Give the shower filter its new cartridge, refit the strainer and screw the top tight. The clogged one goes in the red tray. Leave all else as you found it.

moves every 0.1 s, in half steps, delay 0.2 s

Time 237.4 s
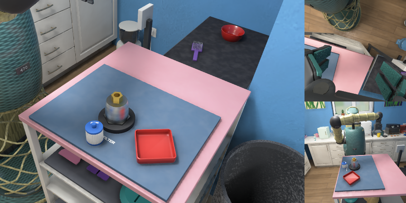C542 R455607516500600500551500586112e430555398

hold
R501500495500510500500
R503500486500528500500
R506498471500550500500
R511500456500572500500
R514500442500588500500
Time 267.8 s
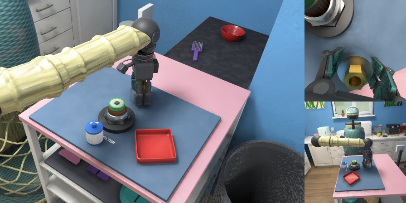C542 R500655439500600500477500597069e420594349

hold
R500500500500500500521
hold
hold
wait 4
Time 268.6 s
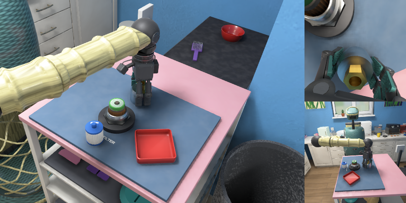C542 R500656439500600500477500597070e420594349

hold
R500490500
R500470500
R499444503
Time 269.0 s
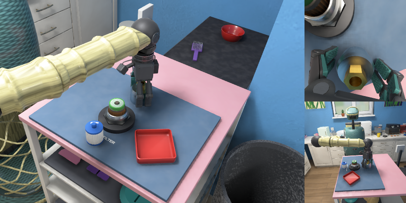C542 R500656439500600500477500597090e420594349

R499420503
R494422490
R482444474
R468464451500500500477
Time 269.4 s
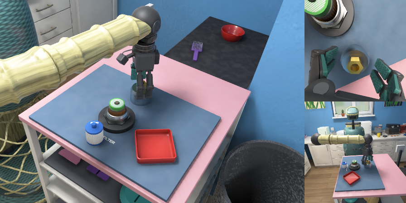C542 R500644439500600500477500597090e418588350

R456480435
R450488425e436508448
R448496422e433514447
R453504430e439518453
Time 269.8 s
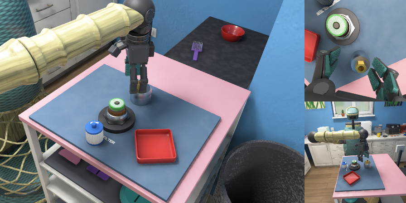C542 R494635429501600500477500597069e409585343

R462512441e449518463
R474520462
R488524484
R499520498
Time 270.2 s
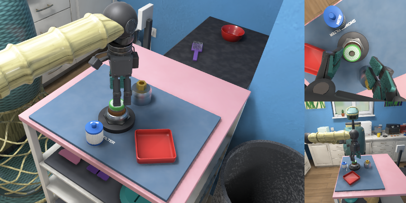C542 R484636414501600501477500597067e395589332

R501514502
hold
R500502500
R501500502498500501460
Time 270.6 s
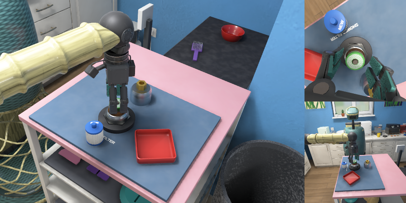C542 R483640411500600500477500597067e393591330

R501500502498500501460
R501498502500500500460
R500498500500500500460
R500498500500500500490
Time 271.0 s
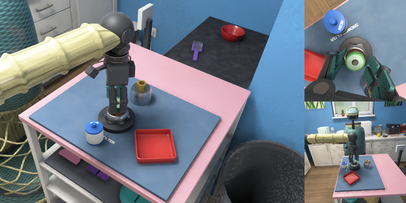C542 R483640411500600500477500597049e393591330

R501486502500500500490
R501474502500500500490
R498468501
R500470500
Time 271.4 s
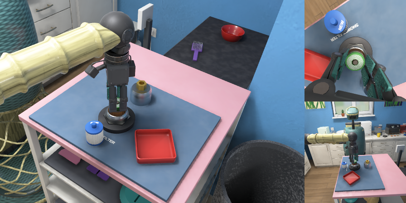C542 R483639411500600500477500597044e393590331

R500482500
hold
hold
hold
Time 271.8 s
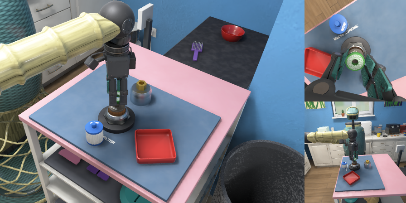C542 R483633411500600500477500597044e393588331

R496498512
R489498528
R479500550
R470504567
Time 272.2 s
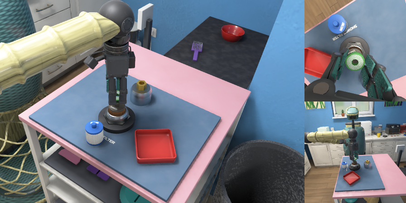C542 R482633413500600500477500597044e393587332

R467514576
R468528578
R471546569
R476560557
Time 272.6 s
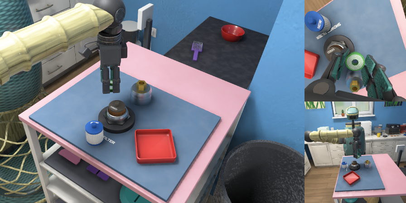C542 R475636428500600499477501597044e397584335

R485570537
R491570520e519538496
R495552508
R499532503
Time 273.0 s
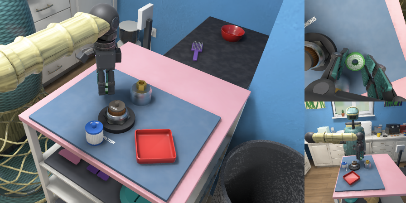C542 R471649438500600499477501597044e403587338

R501516502
R500510500
hold
R500502500
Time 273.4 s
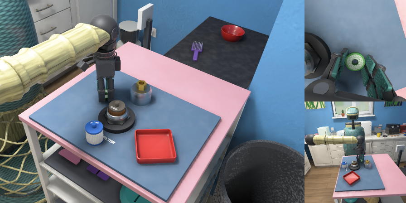C542 R470656439500600500477500597044e405592338

hold
hold
R500498500500500500519
hold
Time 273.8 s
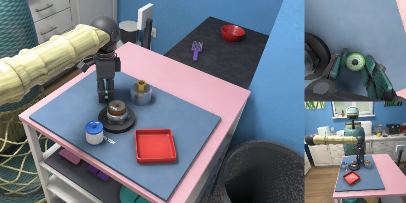C542 R470656439500600500477500597044e405592337

hold
hold
hold
R498490501
R500476500
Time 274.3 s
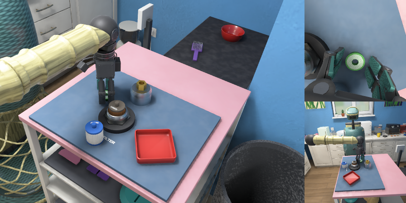C542 R470656439500600500477500597063e405592337

R505446492
R509422480500500500508
R517416459
R527430437
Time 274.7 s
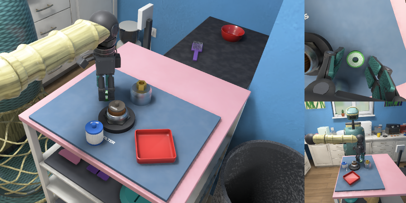C542 R471650438500600500477500597063e403589338

R536452417
R539474411
R535502418
R527526440
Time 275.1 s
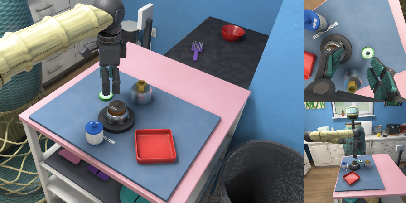C542 R476635425500600500477500597071e396585335

R515546467
R505552490e503530489
R501538502
R499520503
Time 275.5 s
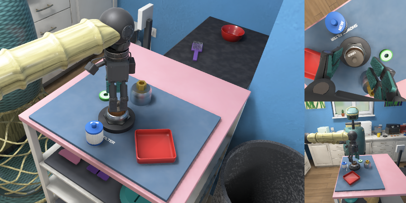C542 R483639411500600500477499597071e393590331

hold
hold
R500500500500500500460
R500500500500500500460
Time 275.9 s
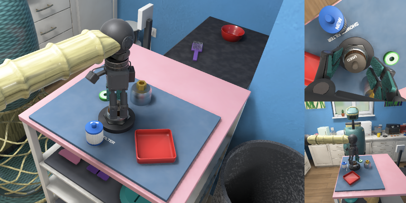C542 R483645412500600500477500597071e394593330

R500500500500500500460
R500500500500500500460
R500500500500500500490
R501500502500500500490
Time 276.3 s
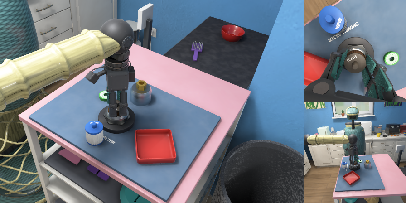C542 R483645411500600500477500597047e394593330

R501498502500500500490
R500490500
R498478501
R498460501
R501448502
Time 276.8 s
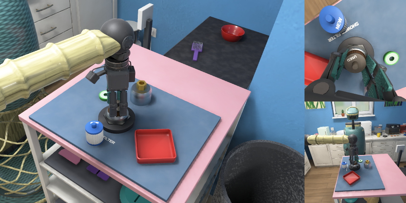C542 R483644411500600500477500597047e394593330

R501456502
R500472500
R500486500
hold
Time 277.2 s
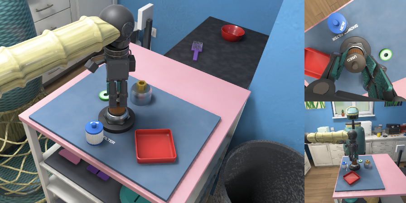C542 R483635412500600500477500597047e393588331

hold
hold
R511498491
R526498477
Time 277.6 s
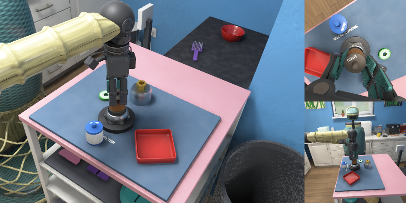C542 R483633411500600500477500597047e393587332

R548500459
R565500445
R574502437
R577504435e530518510
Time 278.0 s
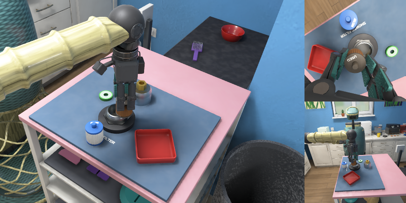C542 R490633405500600501477499597047e394588332

R576508436
R569514440
R549516457
R528518476
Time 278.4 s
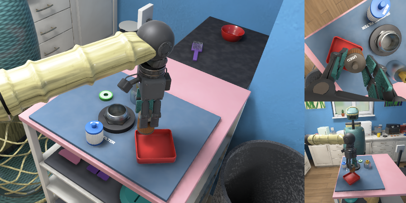C542 R507635391499600501477499597047e401592334

R513512490
hold
hold
hold
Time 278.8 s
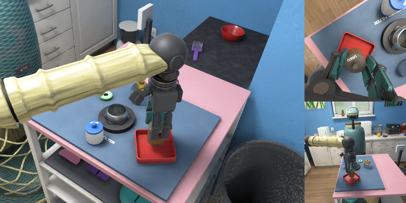C542 R513638386500600500477500597047e404594336

R500510500
R500524500
R498532501
R499530503
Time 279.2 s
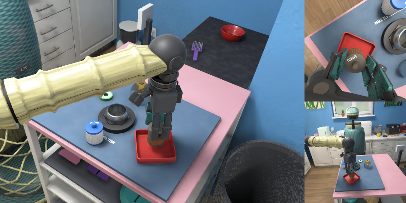C542 R513639386500600500477500597047e404594336

R501522502
R500512500
hold
hold
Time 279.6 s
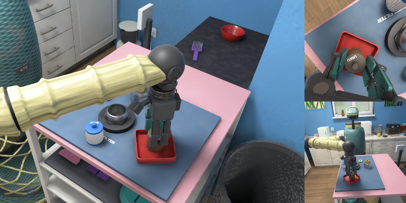C542 R513645386500600500477500597047e404597335

R501500502500500500521
hold
hold
hold
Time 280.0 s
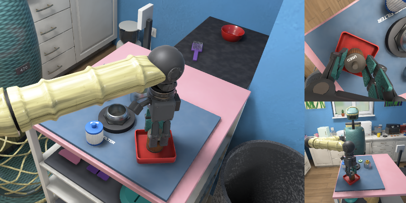C542 R513646386500600500477500597053e404597335

R500496500
R500488500
R498474501
R498460501
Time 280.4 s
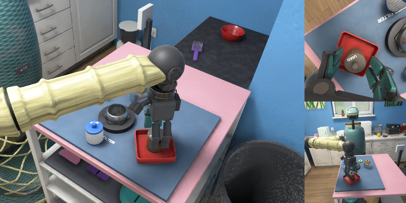C542 R513645386500600500477500597068e404597335

R485456502
R461462505
R433472505500500500504
R411482507
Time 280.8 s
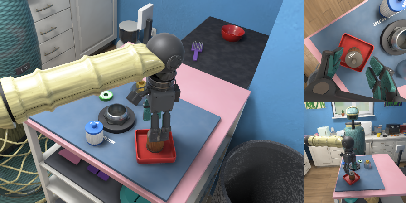C542 R510637386500600500477500597068e403594335

R400492509e428502462
R396496509e426506463
R397504511
R401508511
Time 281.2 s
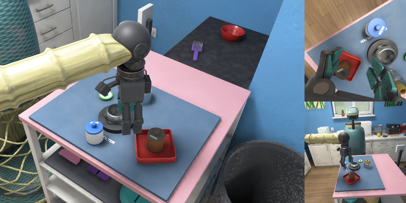C542 R491634388501600500477500597072e389592328

R418516507
R445518505
R472516503
hold
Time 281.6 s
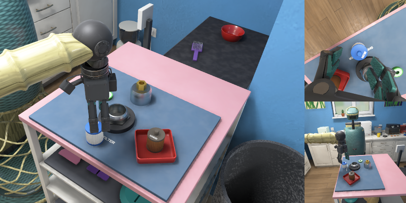C542 R471636389501600500477500597072e374593321

hold
R501500502
hold
R499506503
R499518503
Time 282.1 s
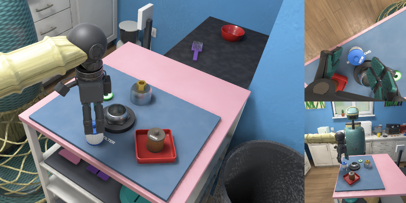C542 R469638389500600500477500597072e371594320

R499532503
R499540503
R499534503
R498520501
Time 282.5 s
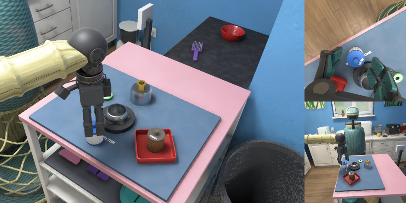C542 R469641390500600500477500597072e371596319

R498508501
hold
hold
R500500500500500500460
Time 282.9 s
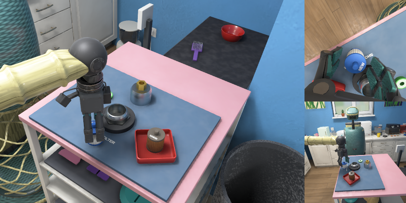C542 R469647390500600500477500597072e371598319

R500500500500500500460
R501498502500500500460
R501498502500500500460
R500500500500500500490
